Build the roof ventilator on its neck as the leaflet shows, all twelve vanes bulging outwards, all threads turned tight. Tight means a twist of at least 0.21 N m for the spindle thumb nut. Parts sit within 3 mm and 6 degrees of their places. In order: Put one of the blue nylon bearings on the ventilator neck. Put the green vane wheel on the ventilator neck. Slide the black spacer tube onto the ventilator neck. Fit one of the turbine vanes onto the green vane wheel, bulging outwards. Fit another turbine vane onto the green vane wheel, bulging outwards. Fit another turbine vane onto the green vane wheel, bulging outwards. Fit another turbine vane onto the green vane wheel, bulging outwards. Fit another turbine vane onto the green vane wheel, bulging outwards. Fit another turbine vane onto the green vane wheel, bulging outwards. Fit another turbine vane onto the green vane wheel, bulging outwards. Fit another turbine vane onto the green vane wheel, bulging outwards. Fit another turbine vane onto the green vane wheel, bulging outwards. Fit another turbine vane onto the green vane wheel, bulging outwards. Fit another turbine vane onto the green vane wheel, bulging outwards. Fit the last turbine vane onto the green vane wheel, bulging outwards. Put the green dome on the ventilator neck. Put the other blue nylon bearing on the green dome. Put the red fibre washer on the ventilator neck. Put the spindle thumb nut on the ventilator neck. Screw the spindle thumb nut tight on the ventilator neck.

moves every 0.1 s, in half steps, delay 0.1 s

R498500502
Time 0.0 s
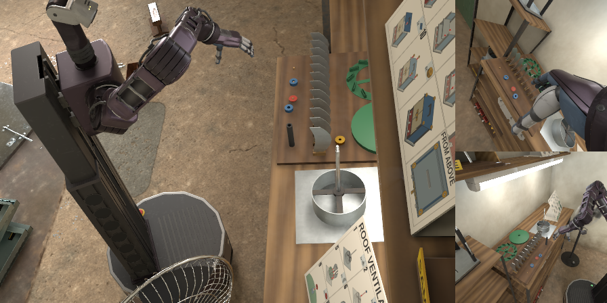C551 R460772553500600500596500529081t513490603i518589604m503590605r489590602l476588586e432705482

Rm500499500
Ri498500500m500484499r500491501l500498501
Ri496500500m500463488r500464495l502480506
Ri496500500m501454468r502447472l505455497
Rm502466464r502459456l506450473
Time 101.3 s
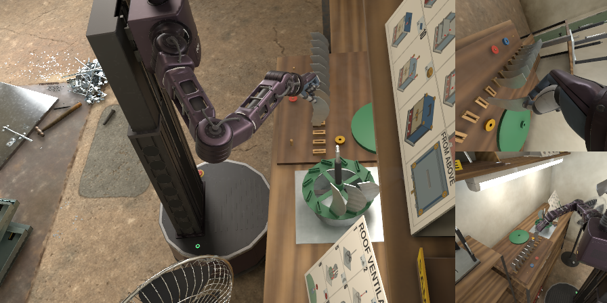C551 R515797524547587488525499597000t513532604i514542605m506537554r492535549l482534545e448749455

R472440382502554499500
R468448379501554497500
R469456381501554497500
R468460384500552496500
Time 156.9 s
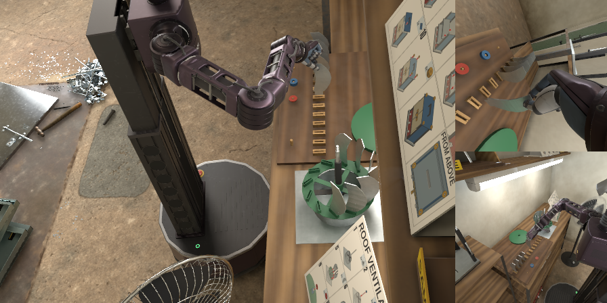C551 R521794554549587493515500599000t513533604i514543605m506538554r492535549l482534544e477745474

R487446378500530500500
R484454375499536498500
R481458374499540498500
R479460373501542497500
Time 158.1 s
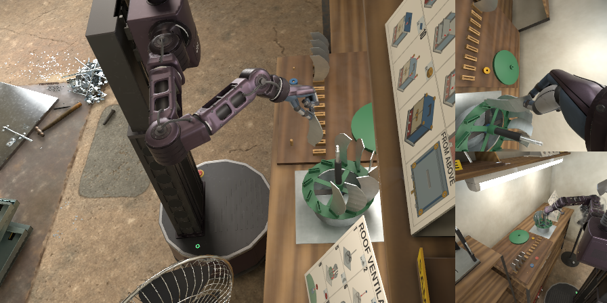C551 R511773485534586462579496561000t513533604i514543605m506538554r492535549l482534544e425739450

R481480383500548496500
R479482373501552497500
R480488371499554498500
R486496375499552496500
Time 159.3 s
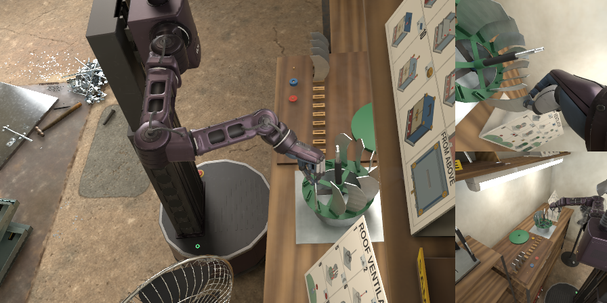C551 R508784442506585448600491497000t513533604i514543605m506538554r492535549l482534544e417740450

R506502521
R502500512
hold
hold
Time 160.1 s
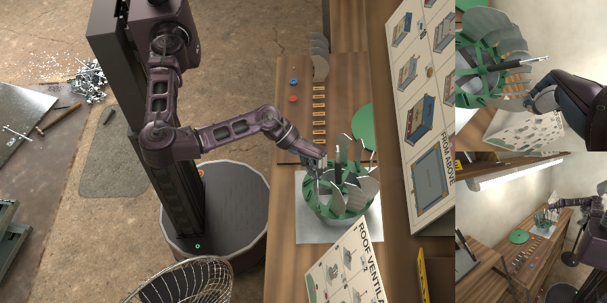C551 R510784445506585448600491497000t513533604i514543605m506538554r492535549l482534544e420740450

R505504502500490500500
R505508502500488500500
R505506502500488500500
R503504501500492500500
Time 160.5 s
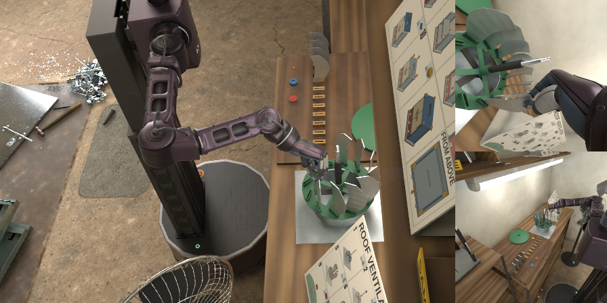C551 R511786445509585448600491502000t513533604i514543605m506538554r492535549l482534544e419740450

hold
R501502502
R499506503
R499508503
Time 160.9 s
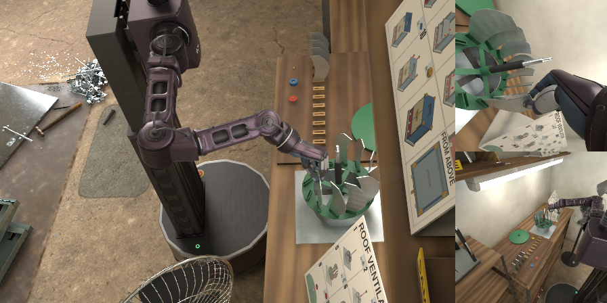C551 R511786445510585449599491505000t513533604i514543605m506538554r492535549l482534544e419740450

R499510503
R499510503
R499512503
R499510503501500497500
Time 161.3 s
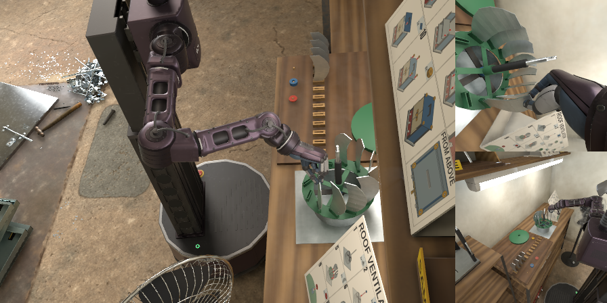C551 R511788445510585449599491505000t513533604i514543605m506538554r492535549l482534544e419740450

R499510503
R496510501501500497500
R496508501
R498504501499500498500
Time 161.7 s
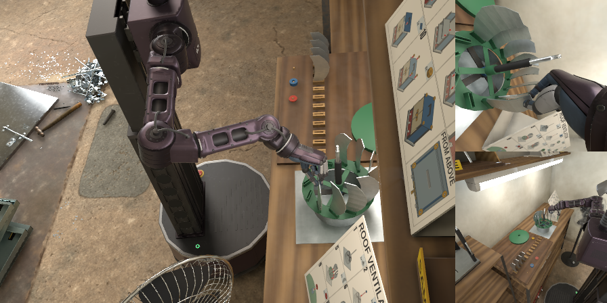C551 R510790445511585449599490505000t513533604i514543605m506538554r492535549l482534544e419740450

hold
hold
R499500503
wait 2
R507500502500498500500
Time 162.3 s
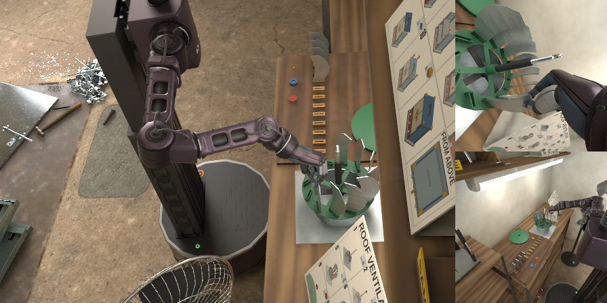C551 R510791445512585449599489505000t513533604i514543605m506538554r492535549l482534544e418740450

R513498501500494500500
R518498497500486500500
R519498495500478500500
R519500493500470500500
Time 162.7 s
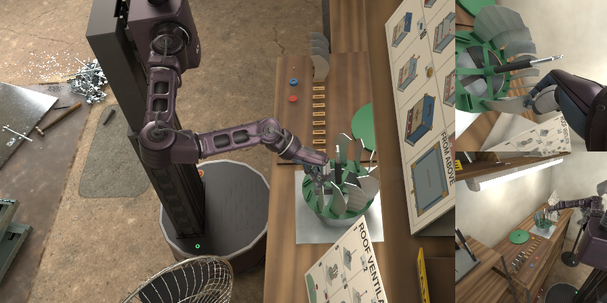C551 R513791444515585450599489511000t513533604i514543605m506538554r492535549l482534544e419740450

R518500491500464500500t502507498r500501499
R520500490502462499500
R522500489502462499500
R521498494500462500500
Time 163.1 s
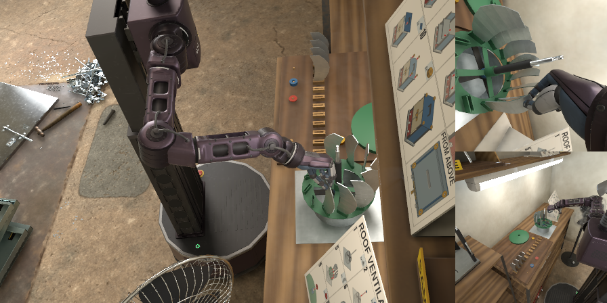C551 R516791442526586455594489533000t513533604i514543605m506538554r492536548l482534544e419740450

R519500495500466500500
R516500496499472498500
R512500498499480498500
R507498502499488498500
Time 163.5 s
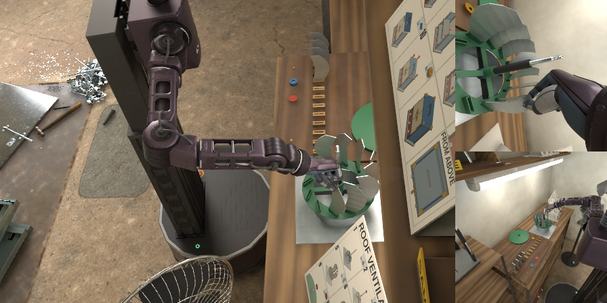C551 R520791441535586462585489551000t513533604i514543605m506538554r492536548l482534544e421740450

R503498503500494500500t502505499i501494498
Rt500502500i500498500
R499500503t500499500i500501500
Rt500497500i500503500
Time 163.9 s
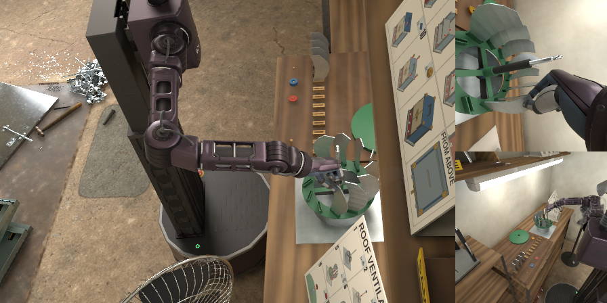C551 R521791441536586463583488555000t512532604i514544606m506538554r492536548l482534544e422740450

Rt500495499i499505499
Rt500493500i498514500m500499504r500500501l500499502
Ri499510499m500499506r500497503l501498503
Rt500498501i499505500m500499504r500499503l500499505
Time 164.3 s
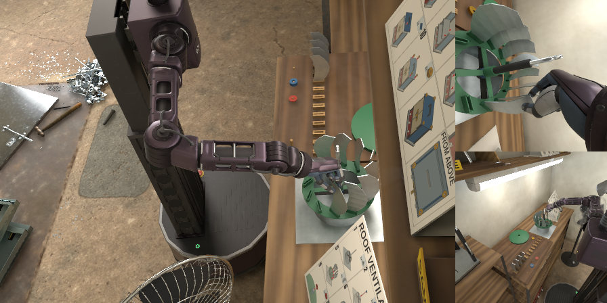C551 R521791441536586463583488555006t512526604i513551605m506537557r492536549l482534545e422740450

Rm500499503
Rm500500502r500500502
hold
Rm499501501r500500502l501500501
Rm499500501r500500502
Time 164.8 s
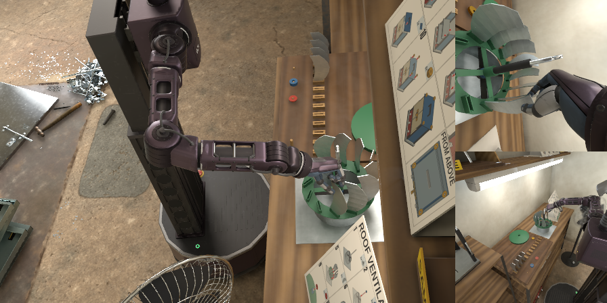C551 R521791441536586463583488555008t512525605i513554605m505536561r492534553l482533550e422740450

hold
Rm500500501r500500501
Rr500500501
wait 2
R500480504
R497464508t500499500i500501500
R488456524499496498500
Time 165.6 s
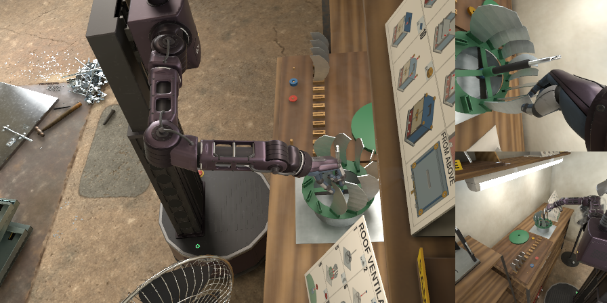C551 R521789441536586463583488555007t512525605i513554605m505536562r492534555l482533550e422740450

R478464547499490498500
R470466578499484498500
R468470607501482497500
R479478628501482497500e482502498
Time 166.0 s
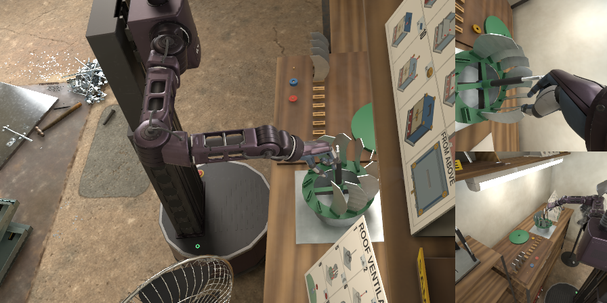C551 R516782451540585465579488561009t512524605i513554605m505536563r492534555l482533550e417739450

R492488640501482497500
R507496645502482499500
R513500645503484501500
R515502634503486501500
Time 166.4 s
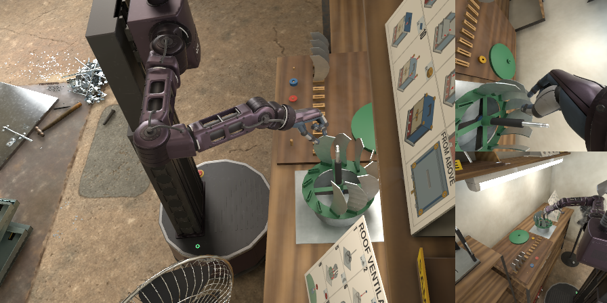C551 R515780477545584471571486569009t512524605i513554605m505536563r492534555l482533550e417739450

R513502617502488499500
R512502603502488499500
R511502596503490501500
R514504608503488501500
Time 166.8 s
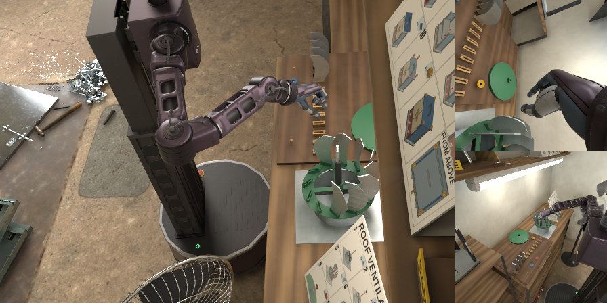C551 R518780499547585475565486575009t512524605i513554605m505536563r492534555l482533550e430741450

R515508627501484502500e602514525
R515514640498480501500e615514537
R515516644498478501500e620516550
R512522643499476503500e616522560
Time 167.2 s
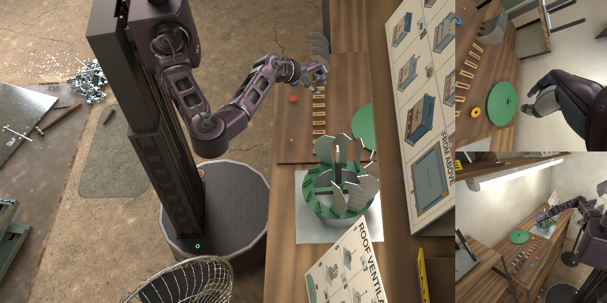C551 R521782523549585480557486581009t512524605i513554605m505536563r492534555l482533550e449744455

R508528643497472503500e612526573
R503534640493468503500e605526582
R499542642491464504500e597528591
R497548636489462504500e587524597
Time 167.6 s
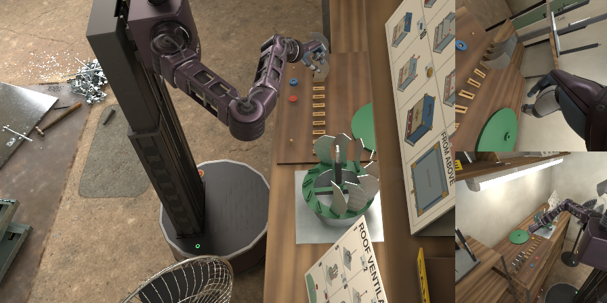C551 R522788550550586487541490591009t512524605i513554605m505536563r492534555l482533550e471748469

R494552633489460504500e576518597
R492550617491462504500
R494544595493468503500
R493536560494480502500
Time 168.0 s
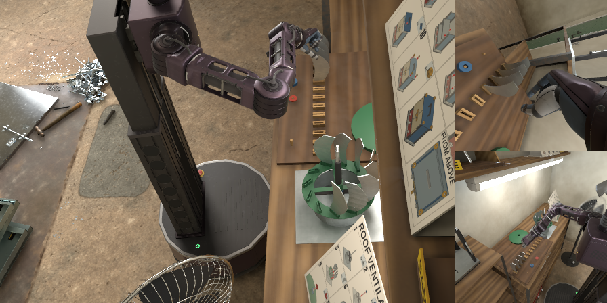C551 R522798575550587493517498598009t512524605i513554605m505536563r492534555l482533550e486752487

R495530532496490501500
R496518512
R498508505500498500500
R499502503
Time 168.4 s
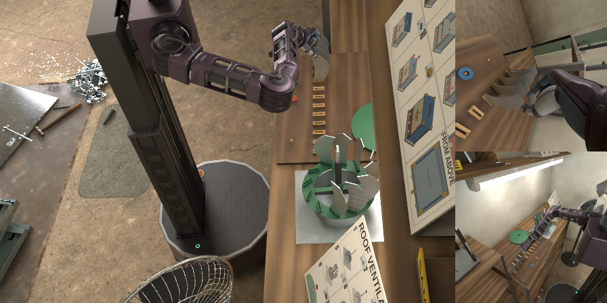C551 R521803581549587495511500599009t512524605i513554605m505536563r492534555l482533550e490755494

hold
hold
R498512501
R498526501t500507499i500495500
R500536500
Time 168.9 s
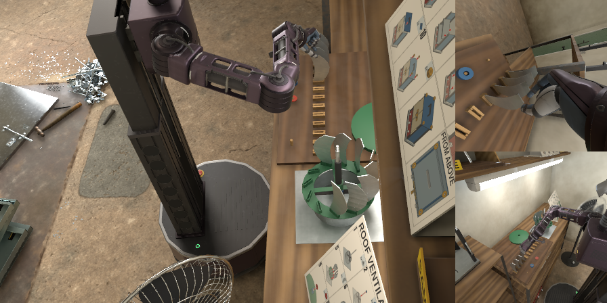C551 R521804581549587495510500599009t512524605i513554605m505536563r492534555l482533550e490755495

R500532500t501506500i501494500
R498520501t501504500i501494500
Rt500504500i500494500
Rt500505500i501494499
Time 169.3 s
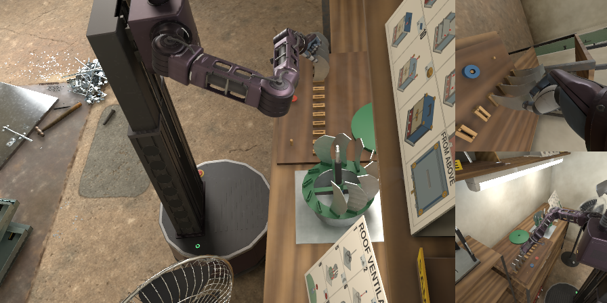C551 R521810580549587495510500599000t513531605i514548606m505536563r492534555l482533550e489759495

hold
Rt501505498i501494498m500500499l500500499
Rt501507497i501492497m500500497r500500497l500500498
hold
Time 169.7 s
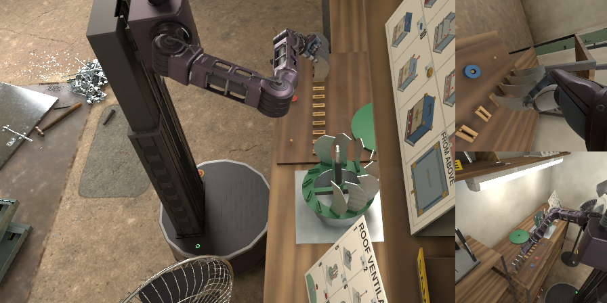C551 R521810580549587495510500599000t513534605i514545606m505536562r492534555l482533550e489759495

Rt500508497i501491497m500500497l500500498
Rm500500497r500500498l501500498
Rr500500498
Rt501508497m500500497r500500498l500500498
hold
Rm500500498r500501498l500500498
